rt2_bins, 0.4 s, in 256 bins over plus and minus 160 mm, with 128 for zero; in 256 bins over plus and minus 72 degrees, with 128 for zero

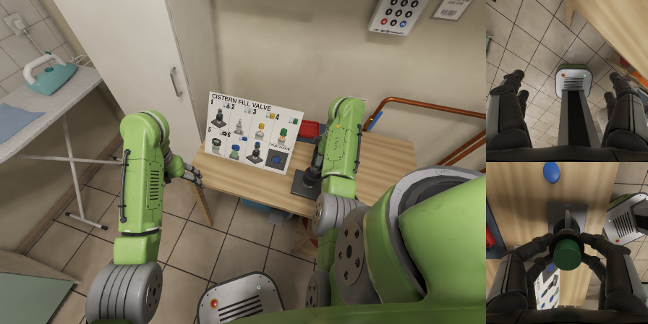R 442 -431 190, -1 0 -100, -86 52 0, 36, tips 19 -26 146, 18 26 146, -18 27 146, -18 -27 146. L 451 89 266, 0 0 -100, 0 -100 0, 126, tips 18 74 147, 18 -74 147, -18 -74 147, -18 74 147. Base. Camera 102 -23 841, 54 -16 -82, -29 -96 0

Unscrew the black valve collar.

0 128 128 130 128 128 220 212 128 128 128 128 128 128 128 128 128 128 128 128 128 128 128 128 128 128 0 128 128 128 128 128 128 128 128 128 128 128 128 128 128 128
